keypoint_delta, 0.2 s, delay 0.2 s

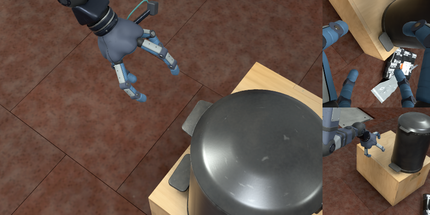R -49 793 520, 55 79 -26, -35 -6 -94, 112, tips 0 -65 147, 63 0 147, 0 63 147, -63 0 147. Camera 1348, -3 88 48, 100 4 0

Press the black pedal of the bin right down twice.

R493518486531468462487507510t500506500i494500500m500494500r506500500
